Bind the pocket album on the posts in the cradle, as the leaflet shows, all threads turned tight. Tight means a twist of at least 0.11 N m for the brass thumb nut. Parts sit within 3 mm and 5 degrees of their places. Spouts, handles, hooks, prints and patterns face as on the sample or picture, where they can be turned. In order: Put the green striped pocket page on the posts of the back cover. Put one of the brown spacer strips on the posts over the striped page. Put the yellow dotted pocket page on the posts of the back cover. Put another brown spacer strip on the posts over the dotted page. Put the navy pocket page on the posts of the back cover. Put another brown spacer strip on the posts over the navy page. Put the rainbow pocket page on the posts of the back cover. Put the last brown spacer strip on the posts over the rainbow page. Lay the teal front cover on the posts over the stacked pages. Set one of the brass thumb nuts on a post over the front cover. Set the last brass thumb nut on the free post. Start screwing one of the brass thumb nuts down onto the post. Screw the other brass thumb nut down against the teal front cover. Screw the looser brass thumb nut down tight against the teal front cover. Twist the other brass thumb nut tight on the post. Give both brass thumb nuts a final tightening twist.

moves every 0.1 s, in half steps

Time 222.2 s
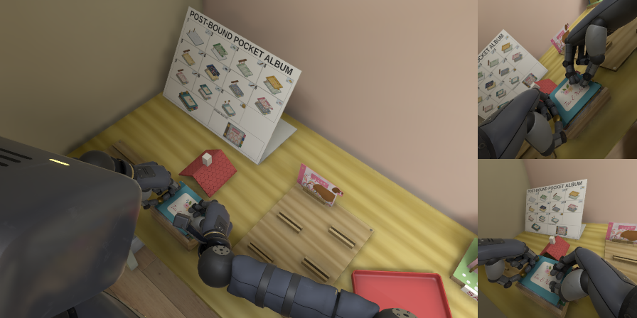C553 R475700364441571539555499584008t515535624i523558626m506558625r490540566l479539560e561659288 L455706377500600500415500447003t518468606i518441608m506457573r490460565l479461558e358661340

Lt502479488i504519486m500500497r500500497l501500497
Lt502478487i504521485m500500497r500500497l501500497
L500502500500504500500m500500497r500500497
L500502500500524500500m500500497r500500497l500500498
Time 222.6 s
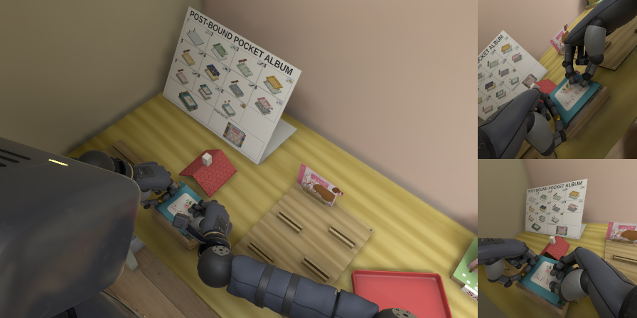C553 R475701364441571539555499584008t515535624i523558626m506559625r490540566l479539560e561659288 L455705377500600500413500450003t518467606i519441608m506457569r490460561l479461555e358661340

L500504500498550501500i504522485m500500497r500500497l500500498
L503504501498574501500
L503504501500588500500t502479487m500500497r500499497l500499498
L501504502500594500500
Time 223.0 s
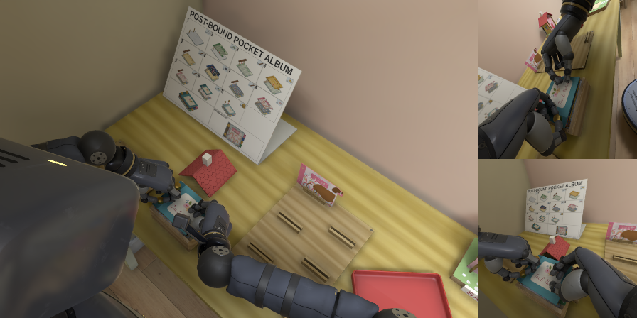C553 R475701364441571539555499584008t515535624i523558626m506559625r490540566l479539560e561659288 L455705377499600500400499496003t519467606i519441608m506457566r490460559l479460553e358652350

L503504501498598501500
L503504501498600501500i505522484m500499498r500499499l500499499
Rm500505503 L502504499499602498500
L502504499500604500500
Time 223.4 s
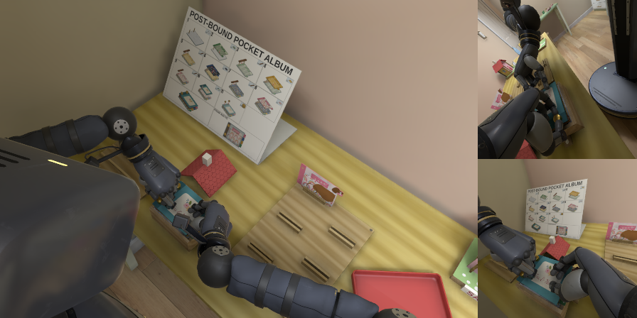C553 R475701364441571539555499584008t515535624i523558626m506559625r490540566l479539560e561659288 L456705377500600501423499564003t519466606i518441608m506456564r490459557l478459552e370652360

L502504499498604501500t501481489i505520486m500499499r499499499l500499499e583500549
L502502499498576501500t500491496i502510495
Lt500501500i500500501m500500501r500501500l500501500
L501502502500508500500t500502500i500498500m500501501r501501501l500501501
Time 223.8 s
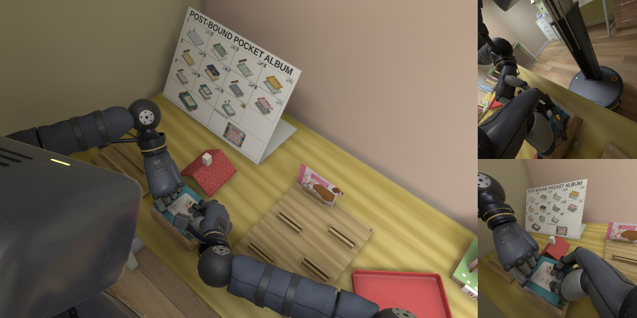C553 R475701364441571539555499584008t515535624i523558626m506558625r490540566l479539560e561659288 L456705377500600500465500594004t520467606i518440609m506455563r490459557l478459551e381652367

L501502502500500500500t500504501i500497500
L501502502501472502500t500504500i500496499
L499500503501434502500t499505501i499495499m500501503r500501502l501500502
L496500501500412500500t498502500m500500506l500500502
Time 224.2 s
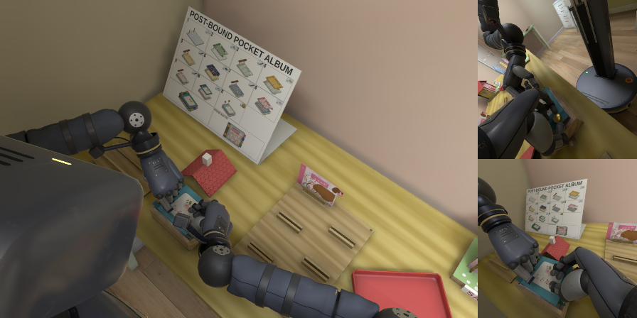C553 R475701364441571539555499584008t515535624i523558626m506558625r490540566l479539560e561659288 L456706377499600500438499578011t519472607i518435608m506456565r491460558l478459553e377652365

L496500501499406498500t498500500m500500506r499501506l501501505
L499500503499404498500m500500506r499500504
L499500503502404499500i500501500m500500505r500501503l500500503
L501500502502406499500r500500502l500500502
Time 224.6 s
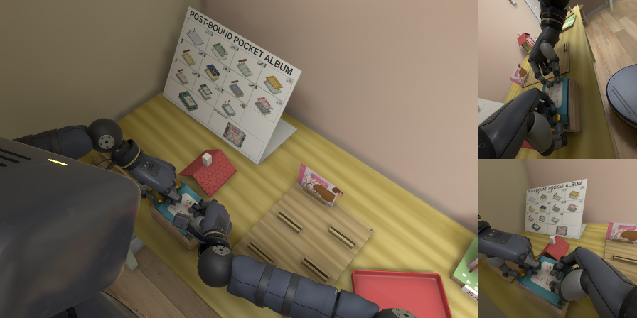C553 R475701364441571539555499584008t515535624i523558626m506558625r490540566l479539560e561659288 L455706377499600500402499519011t518472607i517434608m506456573r490461563l478460557e362650356

L500500500499410498500r500500502l500500502e462502459
L500500500499408498500e480530445
L498500501500406500500r500500502
L498500501500428500500r500499502l500501501
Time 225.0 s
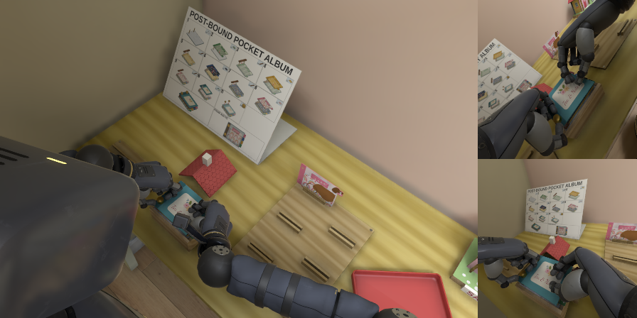C553 R475700364441571539555499584008t515535624i523558626m506558625r490540566l479539560e561659287 L455705377500600499411500454011t518472607i517435608m507456574r490460565l478460559e357655345

L499500503500466500500
Rm499506503
L501502502t500499500i500501500
Lt500495500i501505500
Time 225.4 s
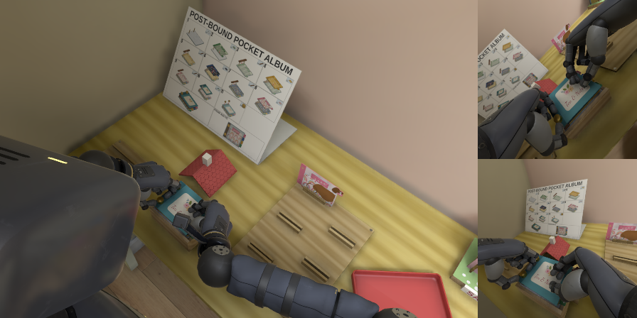C553 R475700364441571539555499584008t515535624i523558626m506558625r490540566l479539560e561659288 L455705377500600499415500447010t518471607i517435608m507456574r490460566l478461560e357658342

Rm500506503 L500502500
Li501505500
Lt500500499i501505500
L501502502t500498498i500505498r500500499l501500499
Lt501489493i502512492m500500497r500500497l501499498
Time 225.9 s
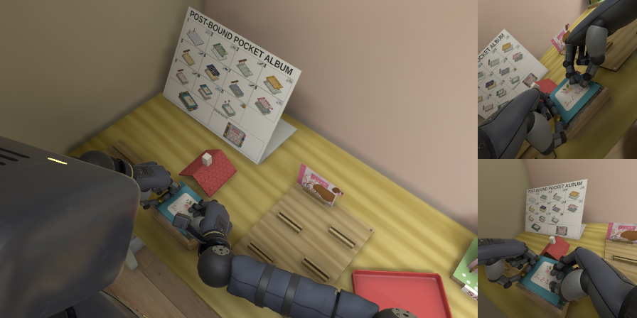C553 R475700364441571539555499584008t515535624i523558626m506558625r490540566l479539560e561659288 L455705377500600499415500447005t518468607i519440609m506456574r490459566l478461560e357658342

Rm501506503 Lt502480489i503518487l501500497
Lt502480489i504519487m500500497r500500497l501500497
Lt502480490m500500497r500500497l501500498
Rm500505502 Lt501485493i502516491m500500497r500500497l501500498
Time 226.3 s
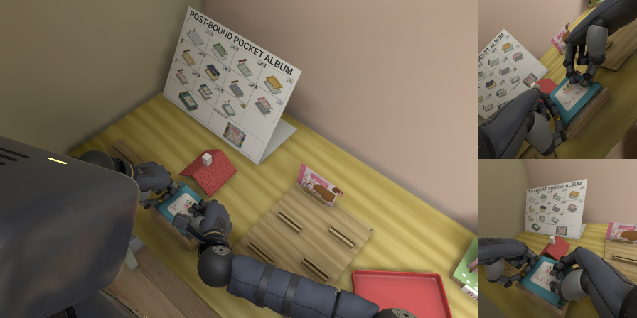C553 R475700364442571539555499583008t515535624i523558626m507559626r490540566l479539560e561659287 L455705377500600499415500447003t518467606i519440608m507456570r490460563l479461556e357658342

L500502500500516500500t501490495i502512493m500500497r500500497l500500498
L502504499500542500500m500500497r500500497l500500498
L502506499500564500500t501487494i502514492m500500497l500500498
L502504499500580500500t501485493i501516490m500500497r500499497l500499498
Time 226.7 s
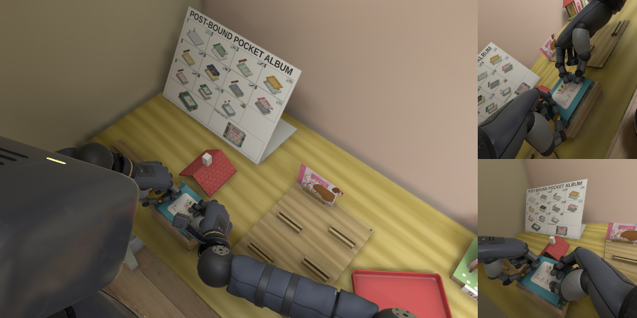C553 R475701364442571539555499583008t515535624i523558626m507559625r490540566l479539560e561659288 L455706377500600500404500472003t518466605i523441608m507456566r490460559l479461554e356652348

L502504499498590501500t502482491i499518488m500500497l500499498
L503504501498596501500t504480489i496518487
L501504504500598500500t505479488i501521485m500499498r499499498l500499499
L501504504500602500500l500499499
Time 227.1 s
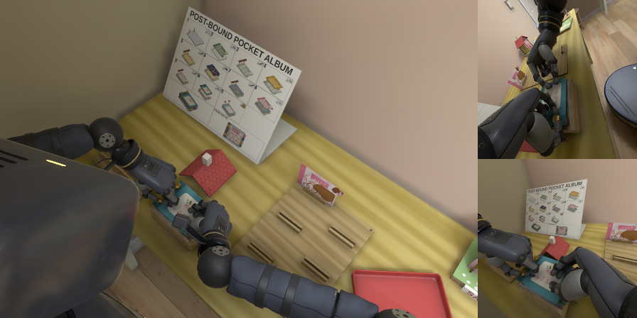C553 R475700363441571539555499583009t515535624i523558626m507560626r490540566l479539560e560659288 L455705376499600500405499531003t517466606i519441609m507456564r490459557l479460552e363649358

Rm500503502 L503506503500604500500i504522484r499499499
L503506503500604500500
Rm499503502 L503504501498592501500t502485492i503515490
L503504501498554501500t500496498i501504498
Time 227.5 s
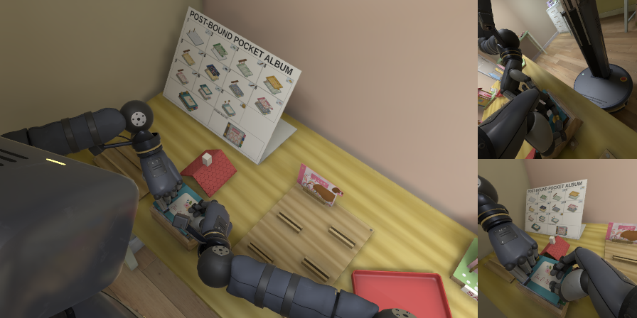C553 R475701364442571539555499583008t515535624i523558626m507559626r490540566l479539560e560659288 L456705376500600501458499591003t519467606i518441609m507455563r490458556l478459551e379651366

Lt499501500i501499500
L503502501t498503501i500498500
Rm500503502 L503502501500490500500t498504501i500496500
L501500504500454500500t498505501i499494500m500500501r500501501l500501501
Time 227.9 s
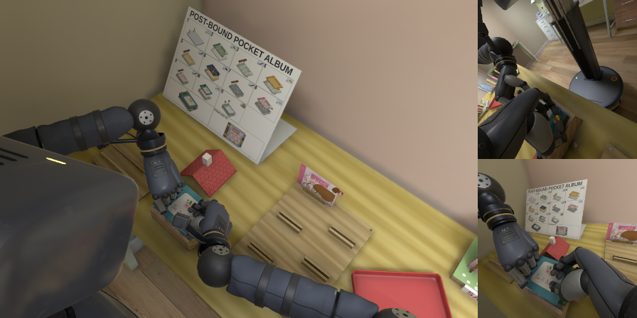C553 R475700364441571539555499583008t515535624i523558626m506559625r490540566l479539560e561659288 L456706377500600500463500593007t519469607i518438609m507455563r490458556l478459551e381652367

L499500503500420500500t499505500m500501505r500500503l500501504
L496500501500406500500t499502499i499498499m500501506r500501504l500501503
L496500501500404500500t500499499m500500506r500501507l501501506
L499500503500404500500m500500506l501501504
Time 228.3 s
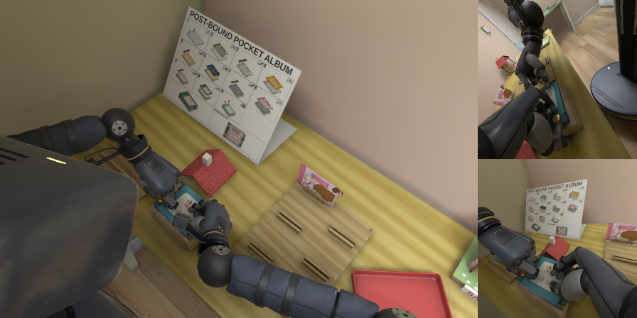C553 R475700364442571539555499583008t515535624i523558626m506559625r490540566l479539560e561659288 L456706377499600500414499552012t517473606i517434608m507456568r490459561l478460555e367650359

L499500503500406500500t500499500m500500505r500500504l501501504
L500500500502408499500m500501504r500500502e453498459
L500500500501418497500r500500502e470520453
L500500500499450498500l500500501
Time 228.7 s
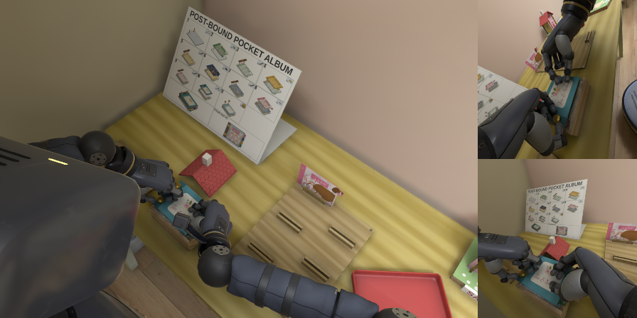C553 R475700364441571539555499584008t515535624i523558626m506559626r490540566l479539560e561659288 L455705377500600500401500487011t517472606i517434608m507457574r490460565l479461559e357651350

hold
Rm500503501
hold
L498500501500492500500
